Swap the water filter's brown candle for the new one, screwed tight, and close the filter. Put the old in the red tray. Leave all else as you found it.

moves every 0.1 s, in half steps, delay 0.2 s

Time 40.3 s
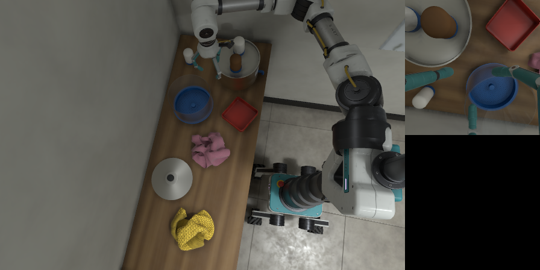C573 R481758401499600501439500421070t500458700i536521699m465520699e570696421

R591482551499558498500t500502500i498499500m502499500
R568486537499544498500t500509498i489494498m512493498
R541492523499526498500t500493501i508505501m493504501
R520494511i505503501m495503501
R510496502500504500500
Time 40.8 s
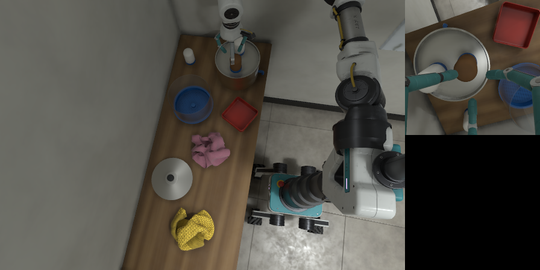C573 R500755412500600501412500453049t500468698i526515698m474515698e589686422

hold
hold
hold
R501518497500512500500
R499540498500524500500
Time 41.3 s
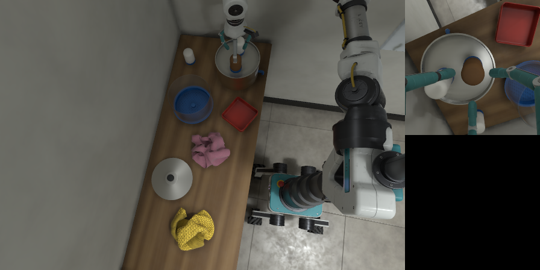C573 R502755413500600501410500456063t500462699i533519700m467519700e590686422

R499564498500530500500
R501576497500528500500
R500572496
R501558497501510502500
R501536497
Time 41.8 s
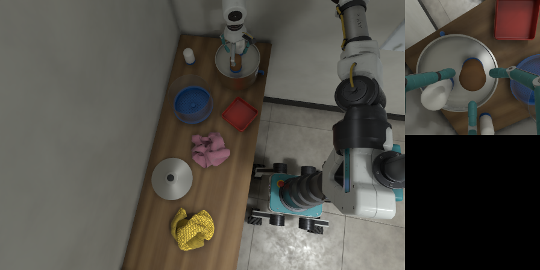C573 R502765413501600500405501470064t500461699i533519700m467519700e590687422

hold
hold
hold
hold
hold
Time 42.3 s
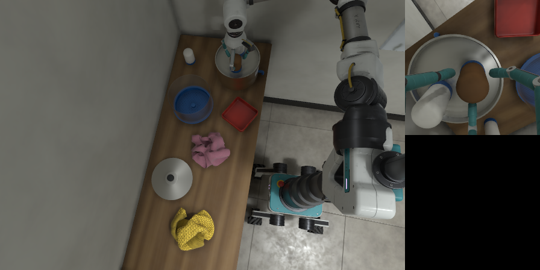C573 R501771413500600501404500473064t500461699i533519700m467519700e590688422

hold
Rt500505500i496497500m504498500
hold
Ri496498500m504497500
Rt500504500i495498500m504497500
Rt500504500i495498500m505497500
Rt500504500i496497500m505498500
Rt500504500i500499500m505498500
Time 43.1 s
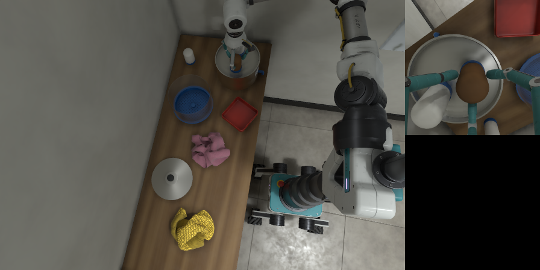C573 R501771413500600501404500473049t500469699i527516700m473515700e590687422

Ri494497498m505497498
Rt500511497i484491495m515491495
Rt500519494i474485491m524486491
R503496497500474500500t500521494i473484491m526485491
R503496497500426500500
R501496497500382500500t500519495i474483491m526486491
R501496497500354500500i478480491m529490491
R500496500500344500500i480479492m531492491
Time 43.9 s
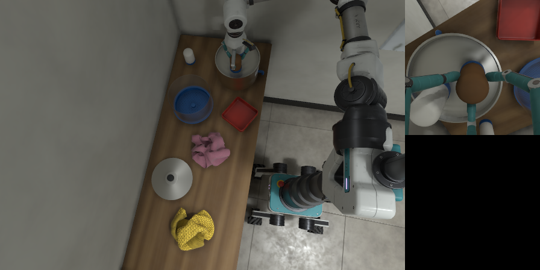C573 R502771413500600500412500453044t500471699i521518699m473511699e590687422

R499496498502340499500
R501496497502338499500i476482491m527487491
R503496497502338499500
R503496497500338500500
R503496497500338500500
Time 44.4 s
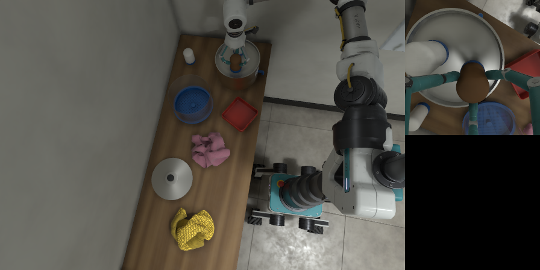C573 R501771413500600500500500400044t500471699i526514700m477515699e590688422

R504496498500338500500
R502496499502338499500
R502496499502340499500i474483490m525486491
R501496497500340500500
R501496497500340500500
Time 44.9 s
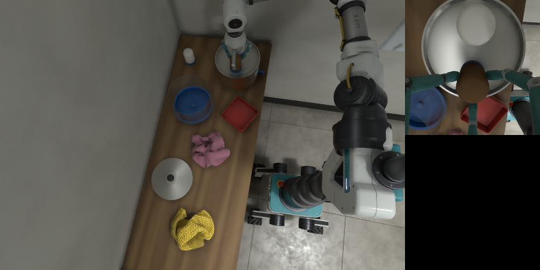C573 R502771413500600500590500456044t500471699i525515700m476514699e589688422

R501496497500338500500
R501496497501338502500
R501496497500338500500
R501496497500338500500
R499496498500338500500
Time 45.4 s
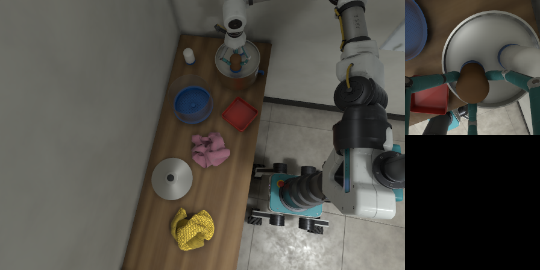C573 R502771413500600501579499562044t500471699i525515699m476514699e590688422

R499496498500340500500
R501496497500340500500
R500496496500340500500
R500496496499338498500
R500496496499338498500
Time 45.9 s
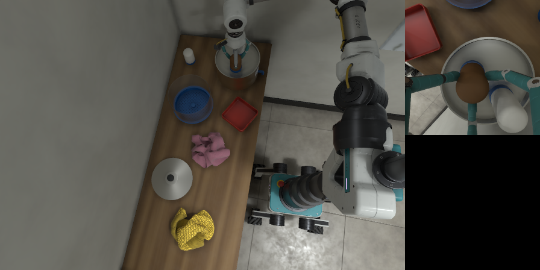C573 R502771413500600501479499598044t500471699i525515699m476514699e590687422

R500496496499338498500
R500496496500366500500
R500496496500412500500
hold
hold
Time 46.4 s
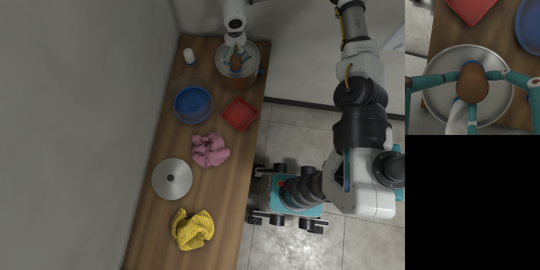C573 R501771413500600501405500531044t500471699i525515699m476513699e590687422

hold
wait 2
Rt500515496i481487493m520490494
R503496497500502500500t500505499i493495498m507497498
R503496497500506500500t500499500i501500500m499500500
R503496497500518500500t500499500i501501500m499501500
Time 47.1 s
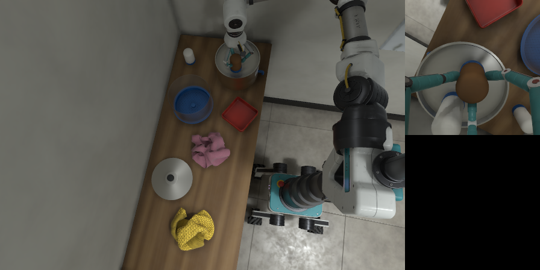C573 R501771413500600501402500520045t500470699i525515699m475513699e590688422

R503498497500558500500t500498500i501501500m499501500
R503498497500602500500t500498500i502501500m499501500
R501498497500636500500t500497500i503502500m497501500
R501498497500650500500t500499500i502501500
R501496497500656500500i502501500
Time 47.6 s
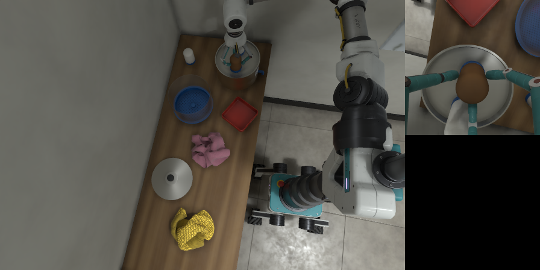C573 R502771413500600500421500561052t500467699i528516699m473516699e590688422

R501496497501658502500t500500501m498501500
R503496497501660502500m499501500
R503496497501660502500t500499500
R503498497500660500500t500499500
R501498497500660500500
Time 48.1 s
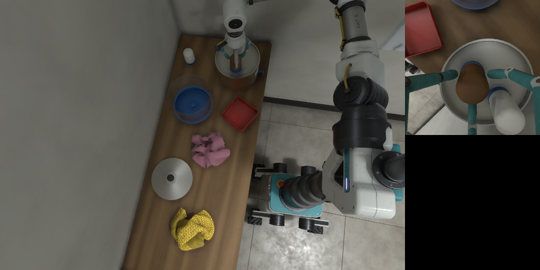C573 R502771413500600500518500598056t500466700i530517699m470517699e590687422

R501498497500660500500
R501496497501660502500
R503496497501660502500
R503496497501660502500
R501498497500660500500
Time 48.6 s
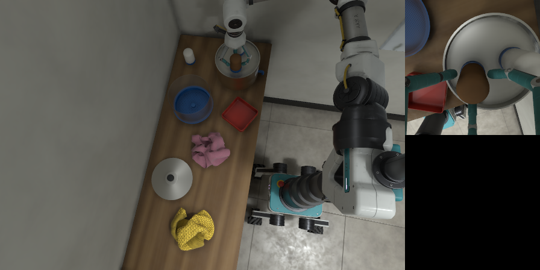C573 R502771413500600500596500528056t500465700i530517699m470517699e590687422

R501498497500660500500
R501498497500660500500
R501498497500660500500
R503496497500660500500
R501496497500660500500
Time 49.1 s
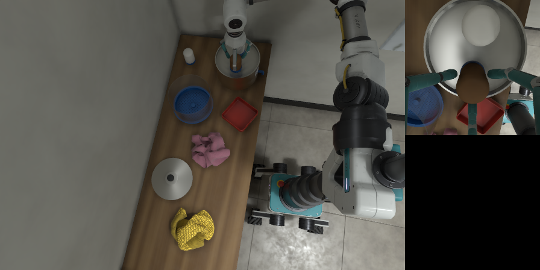C573 R502771413500600500568500426056t500465700i530517699m470517699e590687422

R501496497500660500500
R501498497500660500500
R502498495500660500500
R502498495500660500500
R503496497500660500500
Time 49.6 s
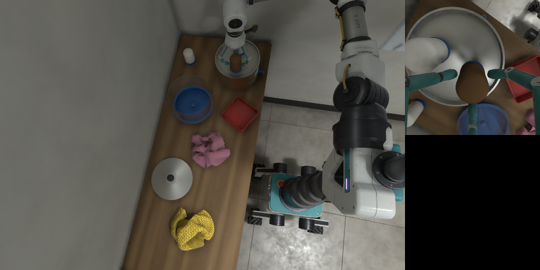C573 R502771413500600500464500407056t500465700i530517699m470517699e590688422

R501496497500652500500
R501496497500612500500
R501498497500564500500
hold
hold
